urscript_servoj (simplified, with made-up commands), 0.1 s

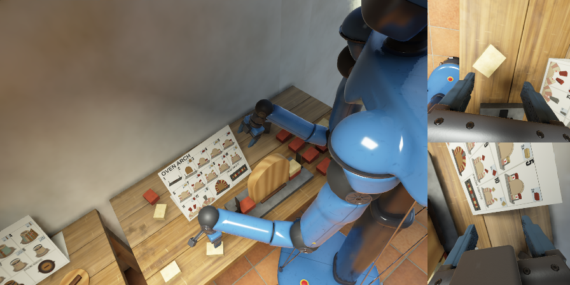R joints 0 -6 126 0 -96 -53, 465 -216 250, 42 0 -91, 72 -60 34, 78. L joints 6 5 98 4 -95 -134, 497 244 146, 16 -6 -99, 77 -62 16, 78. Torso joints 823. Base. Camera 183 582 1194, 34 -58 -74, -93 -33 -16
right: servoj([-0.0043, -0.1008, 2.2060, -0.0043, -1.6724, -0.9211])
right: rq_move(44)
left: servoj([0.1115, 0.0852, 1.7170, 0.0778, -1.6527, -2.3393])
left: rq_move(42)
set_torso([0.823])
set_base([0.000, 0.000, 0.0000])

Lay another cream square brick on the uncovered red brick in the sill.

right: servoj([-0.0035, -0.1010, 2.2059, -0.0042, -1.6721, -0.9219])
left: servoj([0.1060, 0.1454, 1.5556, 0.0400, -1.6336, -2.6196])
set_base([0.000, 0.000, 0.0001])
